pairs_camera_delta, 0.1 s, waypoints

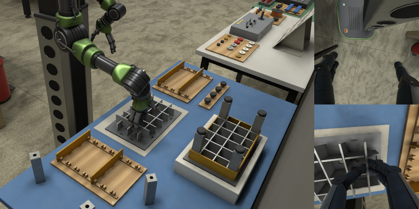R -76 80 1160, -19 82 54, -52 38 -77, 0, tips 0 -6 145, 12 8 146, -12 8 146. L -309 -331 1642, -19 76 62, -89 -40 22, 126, tips 0 75 145, 12 -74 147, -12 -74 147. Base. Camera 822, 9 -80 -60

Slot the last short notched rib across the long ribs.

R: position x=+0 y=+1 z=+1 rotation rx=-0.4 ry=+0.1 rz=-0.2 thumb thumb_x=+0 thumb_y=+23 thumb_z=-14 index index_x=+0 index_y=-22 index_z=-12 middle middle_x=+0 middle_y=-22 middle_z=-11 | L: position x=+0 y=+0 z=+0 | base forward=+0 left=+1 turn_left=+0.0
